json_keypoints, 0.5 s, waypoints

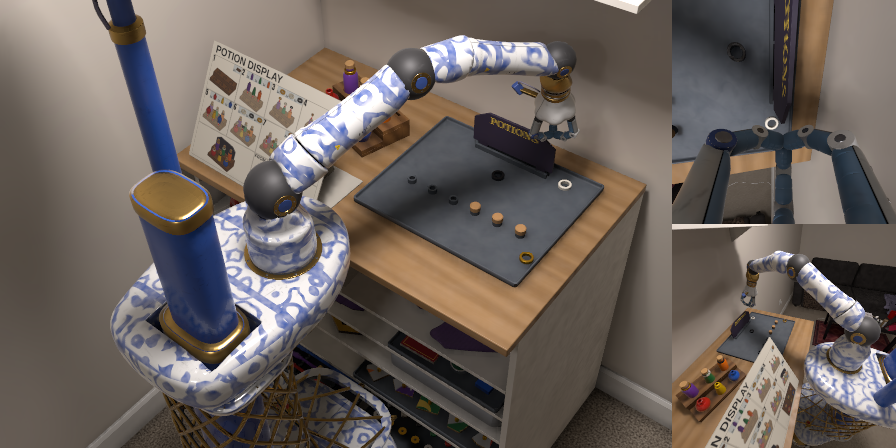R 680 -259 146, 25 6 -97, 86 -47 19, 0, tips 0 -8 133, 6 3 134, -7 3 133. Base. Camera -722 -920 1409, 50 49 -71, 64 -76 -7
{"arm": {"points": [650.5, -266.4, 262.2, 671.5, -254.3, 144.3, 688.8, -263.7, 148.1], "thumb": [0.0, -8.2, 132.7], "index": [5.8, 2.8, 133.9], "middle": [-6.6, 3.3, 133.4]}, "base": [0.0, 0.0, 0.000]}

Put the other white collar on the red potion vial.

{"arm": {"points": [656.4, -307.0, 162.3, 678.7, -295.4, 44.5, 695.9, -304.8, 48.5], "thumb": [0.0, -5.3, 130.6], "index": [0.1, 0.2, 129.7], "middle": [-1.8, 0.8, 130.1]}, "base": [0.1, 0.1, 0.000]}
